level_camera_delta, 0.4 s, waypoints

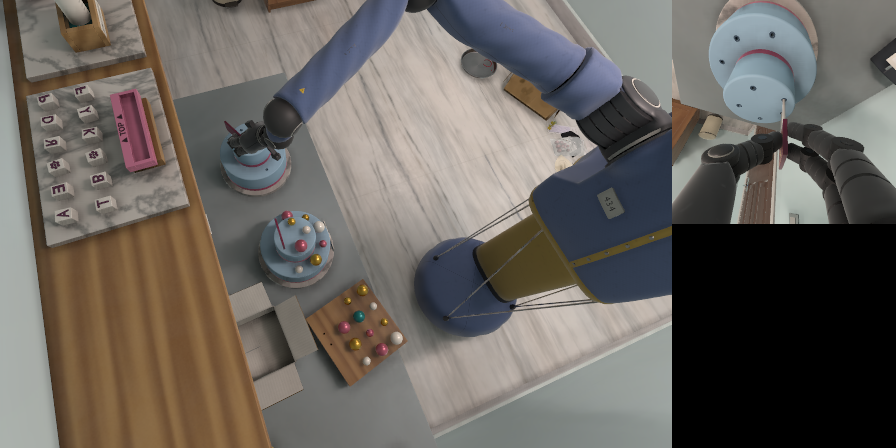R -224 988 624, -52 75 41, -65 -3 -76, 0, tips 0 -11 175, 15 11 177, -15 10 178. Base. Camera 1262, 7 94 33, 100 -7 0

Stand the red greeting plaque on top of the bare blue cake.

R500516500500500500500t500530482i500477488m500476488 B500500500
